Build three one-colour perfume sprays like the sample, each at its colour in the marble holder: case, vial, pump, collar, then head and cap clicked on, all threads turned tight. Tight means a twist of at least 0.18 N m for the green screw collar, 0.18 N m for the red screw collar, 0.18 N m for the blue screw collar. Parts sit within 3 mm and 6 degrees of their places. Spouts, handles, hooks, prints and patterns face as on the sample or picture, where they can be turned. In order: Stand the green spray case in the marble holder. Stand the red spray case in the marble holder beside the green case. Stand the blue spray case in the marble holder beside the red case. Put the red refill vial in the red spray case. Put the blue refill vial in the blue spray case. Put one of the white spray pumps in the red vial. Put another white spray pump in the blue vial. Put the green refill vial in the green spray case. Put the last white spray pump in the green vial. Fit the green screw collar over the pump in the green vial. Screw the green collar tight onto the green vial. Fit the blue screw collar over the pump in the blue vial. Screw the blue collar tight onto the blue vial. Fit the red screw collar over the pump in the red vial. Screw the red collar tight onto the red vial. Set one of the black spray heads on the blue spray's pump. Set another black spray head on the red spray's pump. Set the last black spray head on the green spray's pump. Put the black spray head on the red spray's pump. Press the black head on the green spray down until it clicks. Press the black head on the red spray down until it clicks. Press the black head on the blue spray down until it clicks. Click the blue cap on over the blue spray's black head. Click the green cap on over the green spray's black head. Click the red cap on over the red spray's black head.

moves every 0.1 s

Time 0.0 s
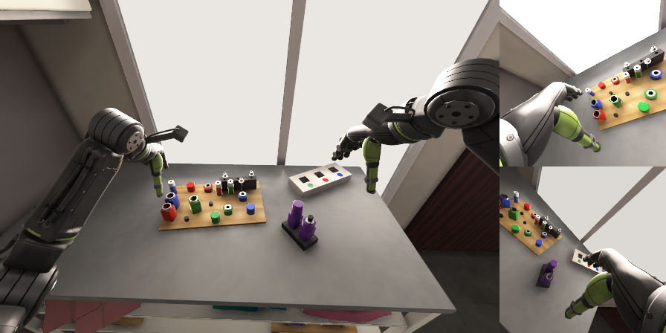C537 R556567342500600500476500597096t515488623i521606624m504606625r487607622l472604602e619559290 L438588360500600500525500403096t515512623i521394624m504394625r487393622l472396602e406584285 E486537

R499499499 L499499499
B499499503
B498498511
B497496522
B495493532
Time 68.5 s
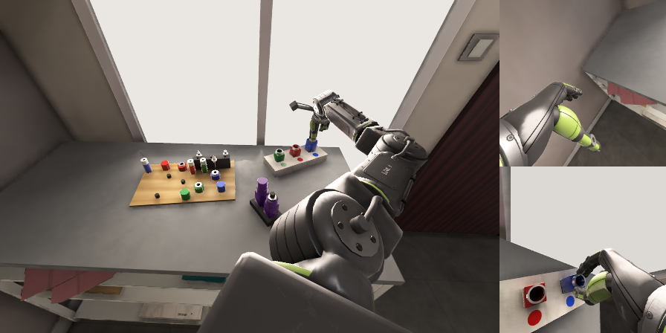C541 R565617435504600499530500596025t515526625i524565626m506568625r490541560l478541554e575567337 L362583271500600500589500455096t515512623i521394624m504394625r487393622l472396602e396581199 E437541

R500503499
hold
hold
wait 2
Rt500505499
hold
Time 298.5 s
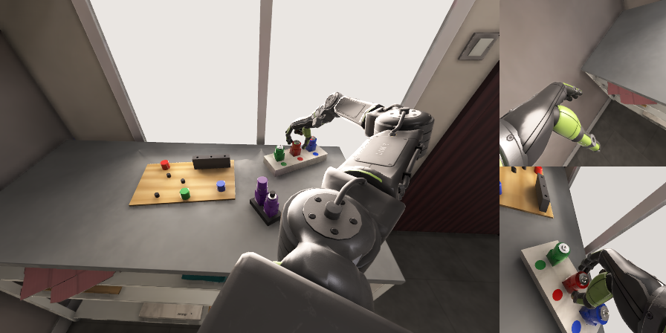C541 R547618427498600503417497555045t515517624i523577626m506577626r490540566l479539559e574554340 L362582271500600500589500455096t515512623i521394624m504394625r487393622l472396602e396580199 E437541

R499497499501480501500
R500498498501494500500
hold
hold
hold
hold
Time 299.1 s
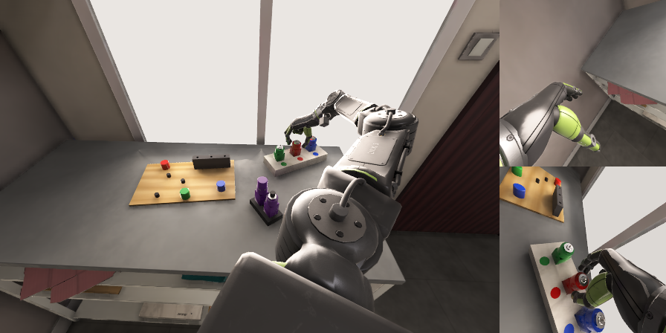C541 R547617427498600504411496545045t515517624i523577626m506577626r490540566l479539559e570556344 L362583271500600500589500455096t515512623i521394624m504394625r487393622l472396602e396580199 E437541

hold
hold
R500498499500501500500t500505500i500494500m500494500
R500499499500502500500
R500499498500502500500i500494500m500494500
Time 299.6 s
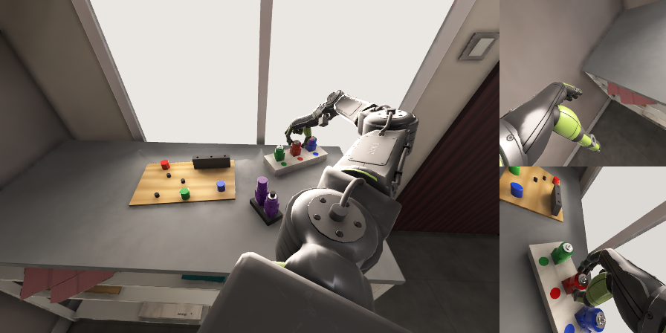C541 R547618427498600504412496547036t515521624i523572626m506572626r490540566l479539559e570556344 L362583271500600500589500455096t515512623i521394624m504394625r487393622l472396602e396580199 E437541

R500499498500502500500t500504500i500494500m500494500
R500499498500502500500t500504500i500494500m500494500
R500499498500503500500t500499500i500494500m500499500
R501499499500504500500t501504499i500497499m500498499
R501499499500505500500t501513497i499495498m500495497r500501498l500500498
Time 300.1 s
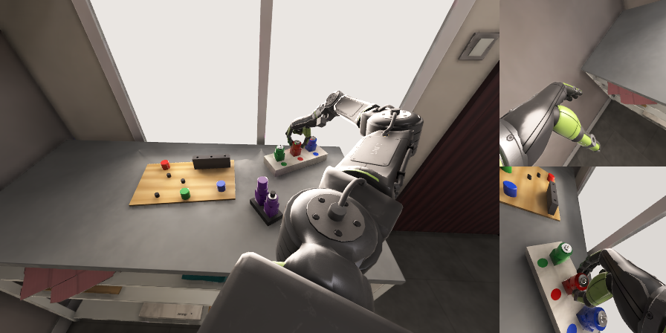C541 R547618427498600503414496551032t515521624i524567626m506569626r490540566l479539559e572555343 L362583271500600500589500455096t515512623i521394624m504394625r487393622l472396602e396580199 E437541

R501499498500510500500t502519496i499493498m500492497r500500497l501500497
R500499498500517500500t502515497i499494498m500494498
R500499498500525499500i499493498m499493498r500500497l501501497
R500499497501532499500t502514497i499492498m499492498r500500497
R500499497501532500500t502517496i499491498m499491497l500500498
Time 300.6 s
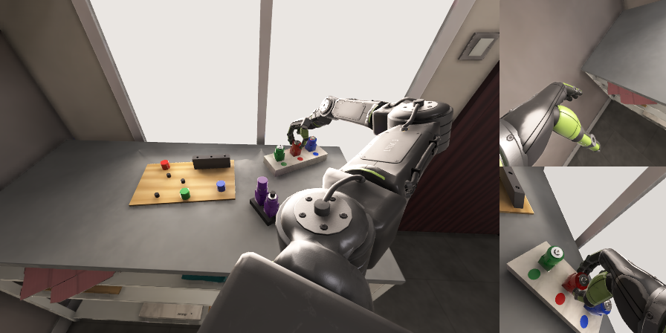C541 R547618427501600504445497583029t515523624i524568625m506568625r490540561l479540555e577548337 L362583271500600500589500455096t515512623i521394624m504394625r487393622l472396602e396580199 E437541

R500499498501527501500t502519496i499490498m500490497r500500497l500500498
R501500498500523501500t503519495i498489497l500500498
R500500498499522500500r500501497l500501498
R500500497499521500500l500501498e481473510
R500500497500521500500t502519495e483481509
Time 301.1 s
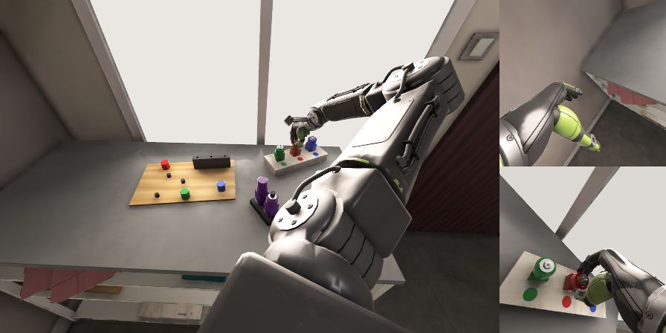C541 R547618427502600504484496599029t515524624i524568625m506568625r490541558l478541552e571532339 L362583271500600500589500455096t515512623i521394624m504394625r487393622l472396602e396580199 E437541

R500500497500522500500r499501499l500501499
R500501497499522500500
R501501498499523500500
R501501498500530500500r500501499
R500500499500540499500
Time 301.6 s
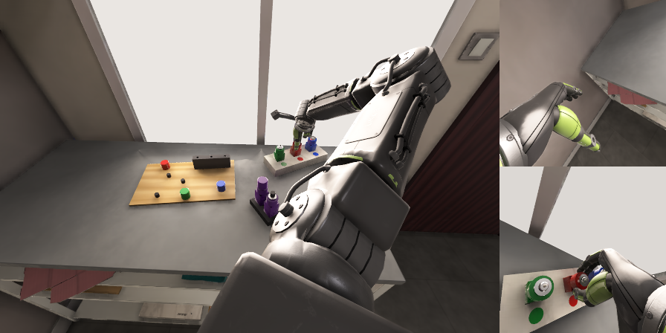C541 R547618427503600503532496595029t515524624i524568625m506568625r490542557l478541551e566529342 L362583271500600500589500455096t515512623i521394624m504394625r487393622l472396602e396580199 E437541

R500500500500546499500
R500499501500546500500
R500499501500546500500
R500498501500545500500
R500498499500531499500
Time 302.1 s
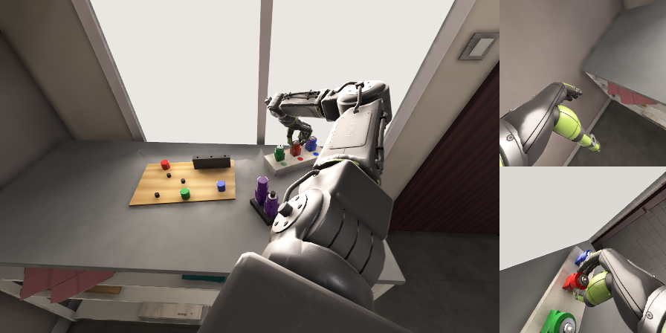C541 R546618427504600500592497539029t515524624i524568625m506568625r490542556l478541551e558545352 L362583271500600500589500455096t515512623i521394624m504394625r487393622l472396602e396580199 E437541

R501498498500512499500
R501498498500502500500
hold
hold
hold
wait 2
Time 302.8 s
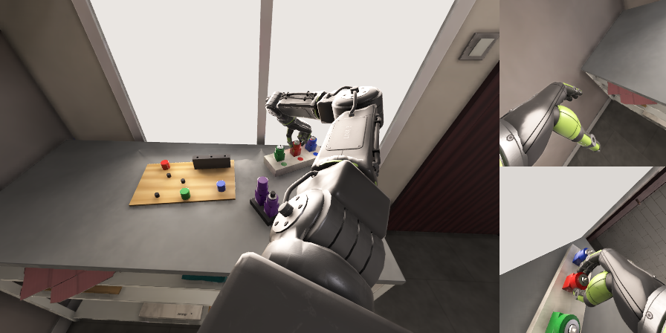C541 R547618427504600499594497535029t515524624i524568625m506568626r490542556l478541551e556548353 L362583271500600500589500455096t515512623i521394624m504394625r487393622l472396602e396580199 E437541

R501498498500499500500t501510498i499495499m500495498
R501498498500498500500t499500500i500499500m500499500
R501498498500498500500t500498500i500502500m500502500
R500498499500495500500t500496500i500504500m500504500
R500498498500477500500t501494500i500509500m500508500r500499502l500499502
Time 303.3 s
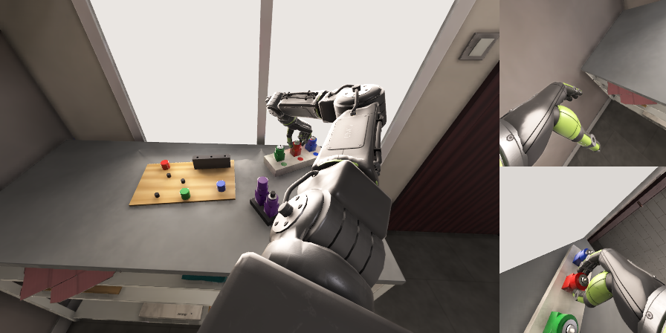C541 R547618427504600499593497538033t514521624i524569626m506570626r490542556l478541551e557546353 L362583271500600500589500455096t515512623i521394624m504394625r487393622l472396602e396580199 E437541

R501499497500459500500m500507500r500497503l500499504
R501499495500451501500t500498500i500504500r500499506l500499503e521465479
R500499495499451501500m500501500r500499504l501498503
R500499497499455501500t500501500r500500503l501498503
R500499498500460501500r500500502l501499503
